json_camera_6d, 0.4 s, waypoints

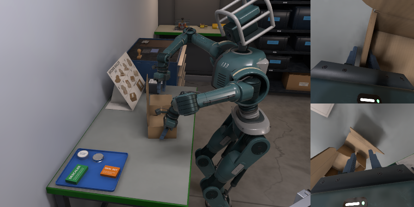R 38 -83 1666, -4 92 39, 64 -27 72, 38. L 36 175 1437, -39 84 37, 0 -40 91, 30. Base. Camera 863, -1 -88 -48
{"right": {"position": [0.038, -0.083, 1.666], "rotation": [-0.764, -0.278, 0.582, 0.644, -0.271, 0.716], "gripper": 0.038}, "left": {"position": [0.036, 0.175, 1.437], "rotation": [-0.919, -0.359, -0.163, -0.005, -0.404, 0.915], "gripper": 0.030}, "base": [0.000, 0.000, 0.000]}

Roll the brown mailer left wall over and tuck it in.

{"right": {"position": [0.037, -0.096, 1.719], "rotation": [-0.924, -0.153, 0.349, 0.381, -0.311, 0.871], "gripper": 0.032}, "left": {"position": [0.035, 0.179, 1.438], "rotation": [-0.920, -0.357, -0.158, -0.003, -0.398, 0.917], "gripper": 0.030}, "base": [0.000, 0.000, 0.000]}
